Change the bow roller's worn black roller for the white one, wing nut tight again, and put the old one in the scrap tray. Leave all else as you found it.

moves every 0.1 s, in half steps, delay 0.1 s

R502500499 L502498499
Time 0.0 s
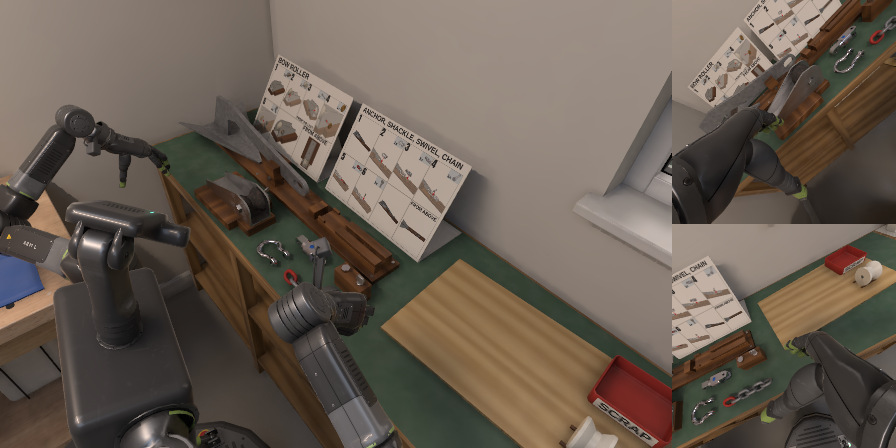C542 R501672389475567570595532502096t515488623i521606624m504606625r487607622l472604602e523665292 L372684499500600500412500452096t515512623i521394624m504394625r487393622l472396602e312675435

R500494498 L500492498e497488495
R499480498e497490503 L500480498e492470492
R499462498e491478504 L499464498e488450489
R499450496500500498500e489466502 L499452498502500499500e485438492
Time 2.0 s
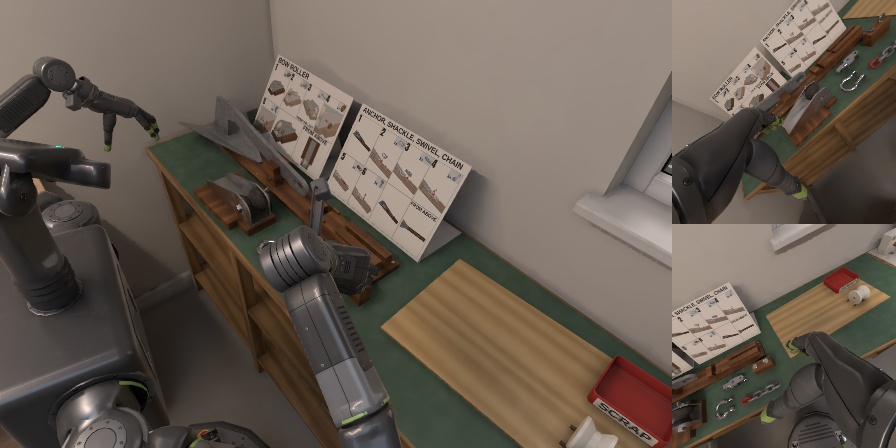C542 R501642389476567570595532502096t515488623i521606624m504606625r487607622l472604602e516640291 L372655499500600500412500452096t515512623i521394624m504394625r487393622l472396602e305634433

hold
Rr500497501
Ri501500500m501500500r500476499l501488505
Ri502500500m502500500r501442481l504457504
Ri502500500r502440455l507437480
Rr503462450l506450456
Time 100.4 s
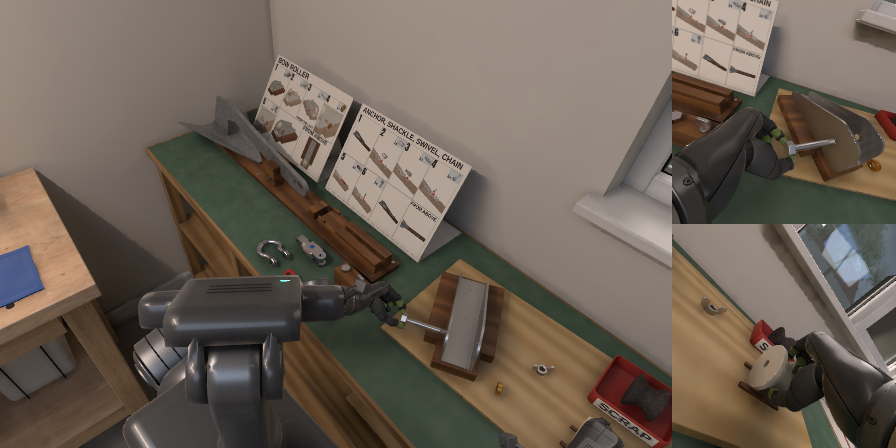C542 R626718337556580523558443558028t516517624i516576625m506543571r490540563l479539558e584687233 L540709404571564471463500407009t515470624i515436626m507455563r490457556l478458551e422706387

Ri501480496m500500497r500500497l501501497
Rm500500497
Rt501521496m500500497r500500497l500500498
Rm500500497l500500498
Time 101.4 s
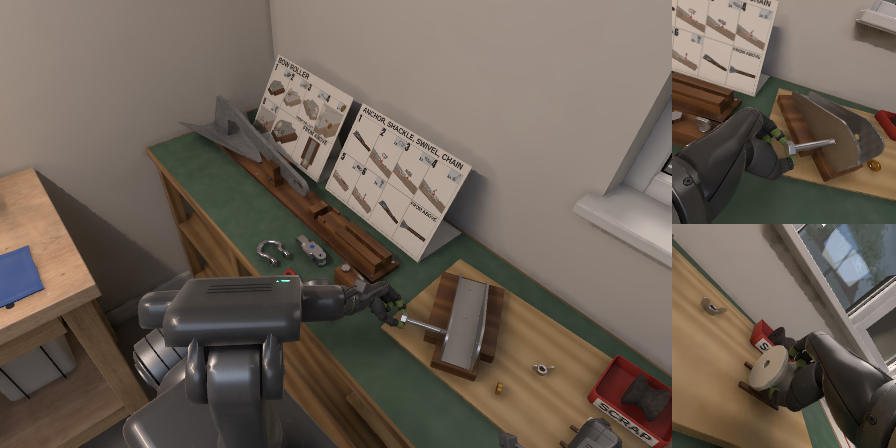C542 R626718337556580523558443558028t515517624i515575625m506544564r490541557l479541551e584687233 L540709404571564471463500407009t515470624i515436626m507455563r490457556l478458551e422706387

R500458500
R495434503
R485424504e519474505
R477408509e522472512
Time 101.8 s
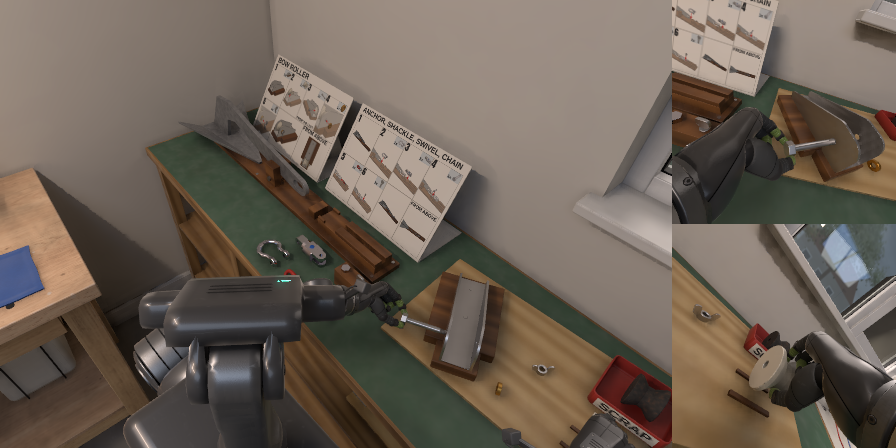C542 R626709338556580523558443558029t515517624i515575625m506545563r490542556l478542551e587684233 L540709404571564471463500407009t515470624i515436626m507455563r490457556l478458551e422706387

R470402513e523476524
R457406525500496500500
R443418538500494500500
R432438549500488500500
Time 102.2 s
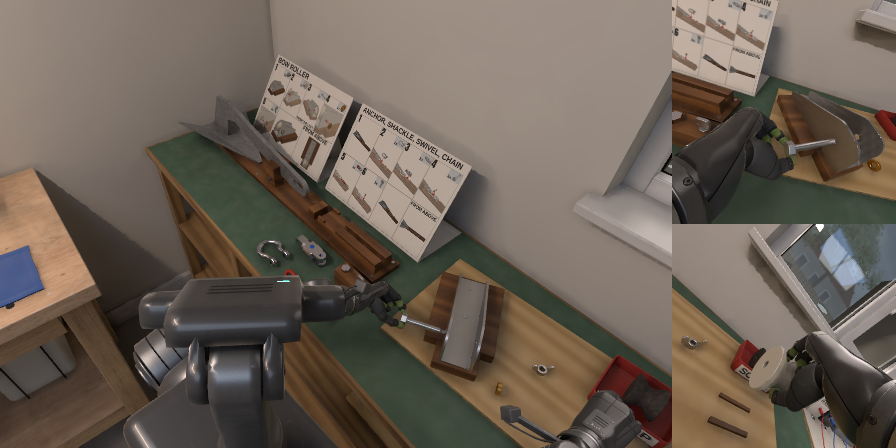C542 R619691341556580524557443559029t515517624i515575625m506545563r490542556l478542551e591681240 L540709404571564471463500407009t515470624i515436626m507455563r490457556l478458551e422706387

R426458558500480500500
R423474564500478500500e505512565
R420480565500478500500e501512570
R417484568500478500500e496514575
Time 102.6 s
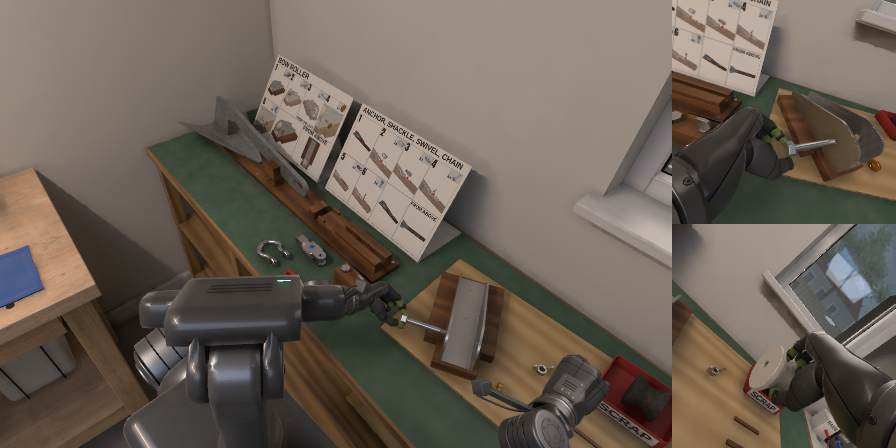C542 R604683354552580530549443565029t515517624i515575625m506545563r490542556l478542551e592683254 L540709404571564471463500407009t515470624i515436626m507455563r490457556l478458551e422706387

R420486567500478500500e492512576
R420486567502478500500e487510577
R420486567502478500500e488508575
R423490562500480500500e485506570
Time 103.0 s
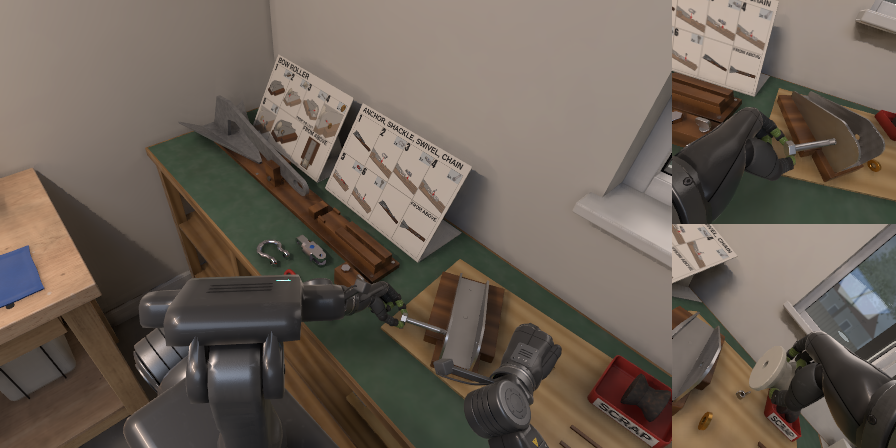C542 R587680368547580538539443572029t515517624i515575625m506545563r490542556l478542551e590686270 L540709404571564471463500407009t515470624i515436626m507455563r490457556l478458551e422706387

R428496559500480500500e482506564
R441508547e479510551
R452522538
R463530526
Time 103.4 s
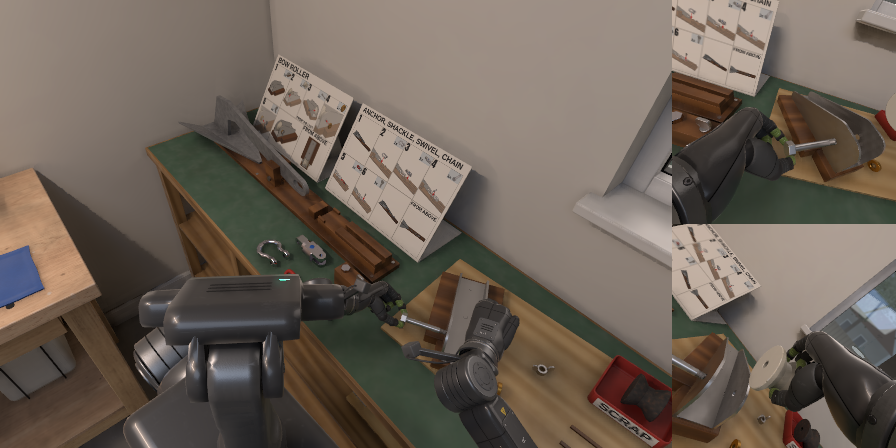C542 R574681380543580542531443576029t515517624i515575625m506545563r490542556l478542551e586688281 L539709404571564471463500407009t515470624i515436626m507455563r490457556l478458551e422706387

R472532520
R485520511
R493506502500498500500
hold
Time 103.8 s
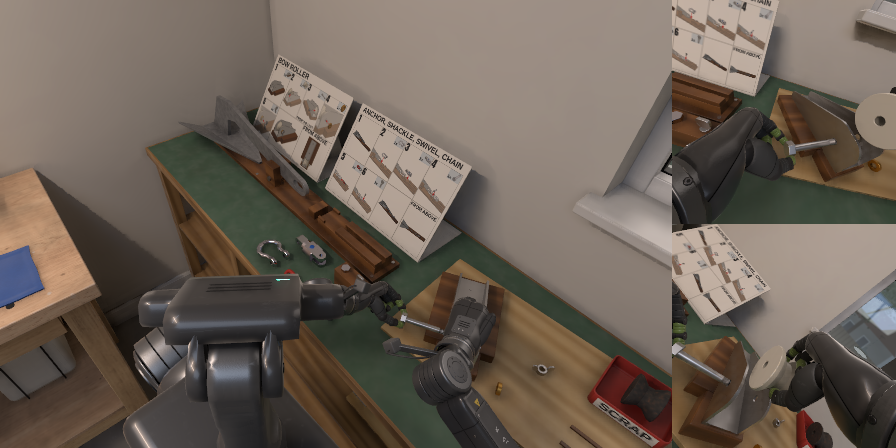C542 R569687384543580542531443576029t515517624i515575625m506545563r490542556l478542551e583691284 L539709404571564471463500407009t515470624i515436626m507455563r490457556l478458551e422706387

hold
hold
hold
hold
R501498496t500521496i503481496r500501500
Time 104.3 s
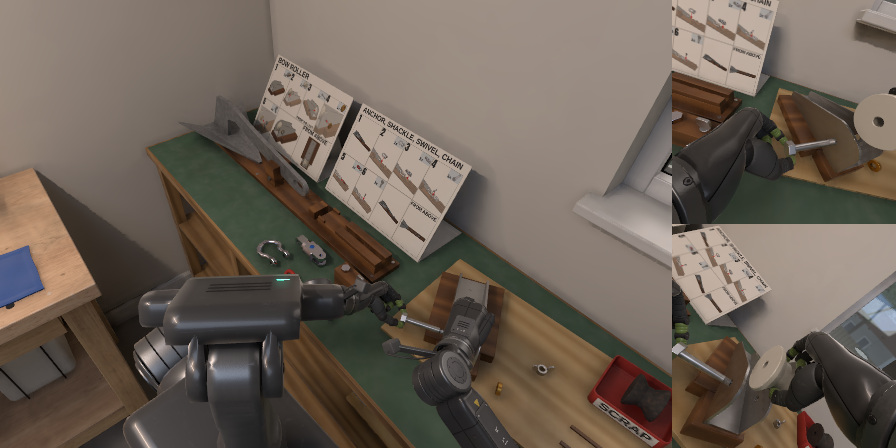C542 R569687384543580543530443576029t515517624i515575625m506545563r490542556l478542551e583691284 L539709404571564471463500407009t515470624i515436626m507455563r490457556l478458551e422706387

hold
R501496496
hold
hold
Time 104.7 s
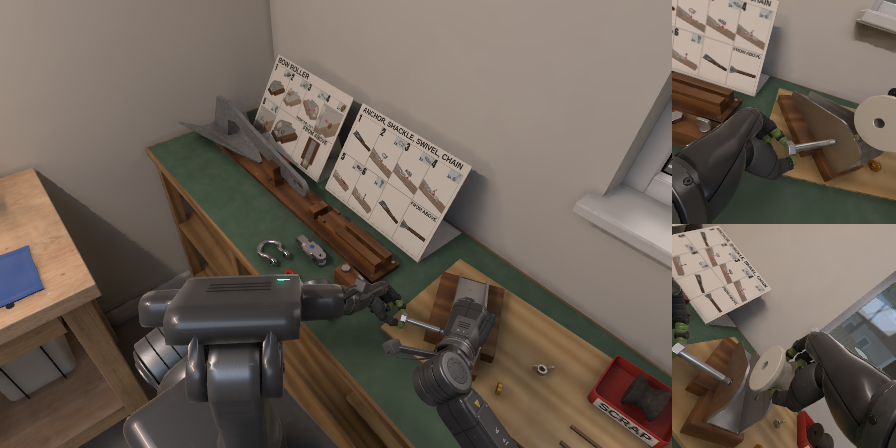C542 R569687384543580543531443576028t513517624i516575625m506545563r490543556l478542551e583691283 L539709404571564471463500407009t515470624i515436626m507455563r490457556l478458551e422706387

hold
R500500498
R502504499502502500500
R504508499t503521496
R504508499501502502500
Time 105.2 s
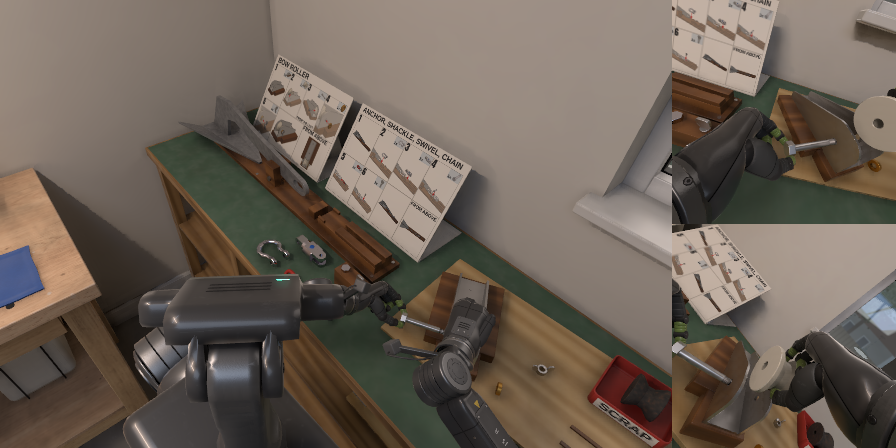C542 R569688384543580543531443576028t513517624i516575625m506545563r490543556l478542551e583691283 L539709404571564471463500407009t515470624i515436626m507455563r490457556l478458551e422706387

R504508499
R502508500
R502508500
R500508500
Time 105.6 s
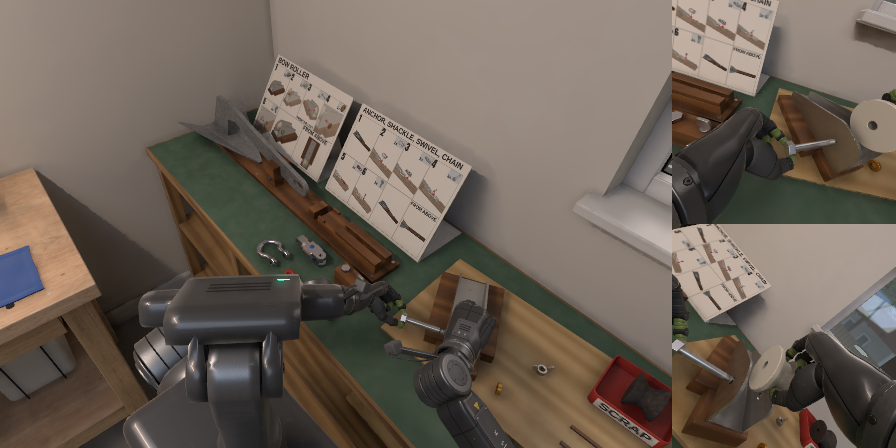C542 R570690385542580543532443575028t515517624i516575625m506545563r490543556l478542551e582692282 L539709404571564471463500407009t515470624i515436626m507455563r490457556l478458551e422706387

R502510500
R501496496
hold
hold
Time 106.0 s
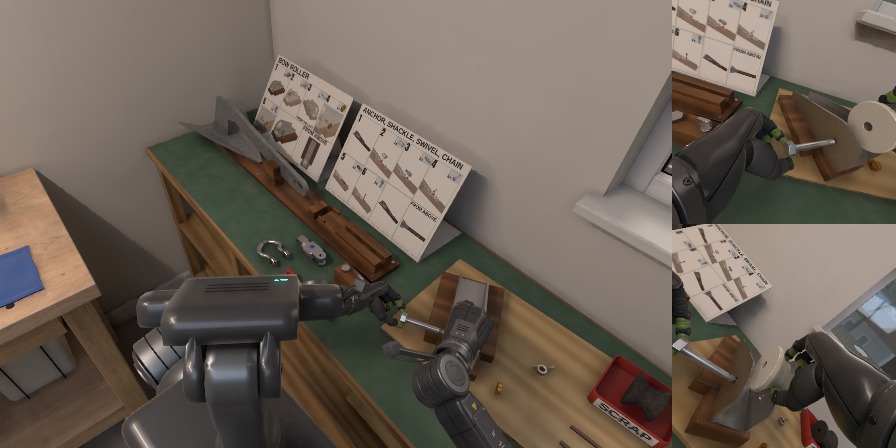C542 R570690385542580543532443575028t515517624i516575625m506545563r490543556l478542551e582693282 L539709404571564471463500407009t515470624i515436626m507455563r490457556l478458551e422706387

hold
R500496498
hold
R500494498
R499488496t503521496i501481496
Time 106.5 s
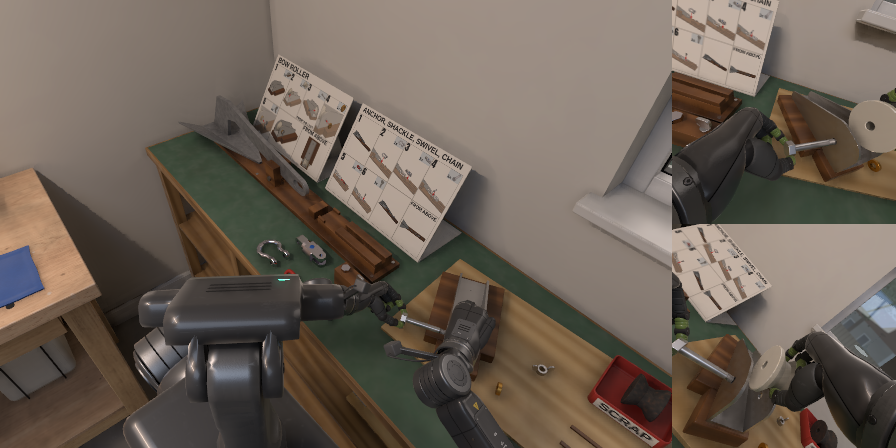C542 R570690385542580543532443575028t515517624i516575625m506545563r490543556l478542551e582693282 L539709404571564471463500407009t515470624i515436626m507455563r490457556l478458551e422706387

R498480493
R496476491500500500500
R498478491
R499486494
